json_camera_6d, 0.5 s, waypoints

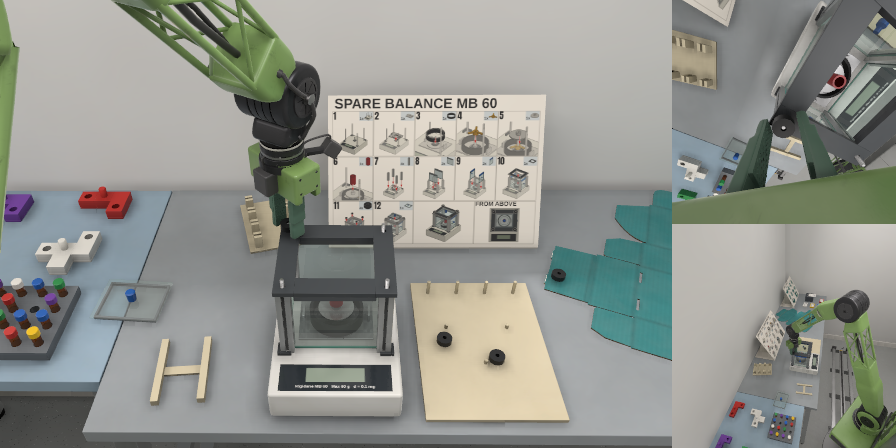R -75 8 954, 1 77 63, 68 46 -57, 33. Base. Camera 814, -1 -77 -64
{"arm": {"position": [-0.075, 0.008, 0.954], "rotation": [0.730, -0.440, 0.524, 0.684, 0.456, -0.570], "gripper": 0.033}, "base": [0.000, 0.000, 0.000]}

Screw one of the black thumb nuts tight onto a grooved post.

{"arm": {"position": [-0.075, 0.008, 0.954], "rotation": [0.730, -0.440, 0.524, 0.684, 0.456, -0.570], "gripper": 0.016}, "base": [0.000, 0.000, 0.000]}
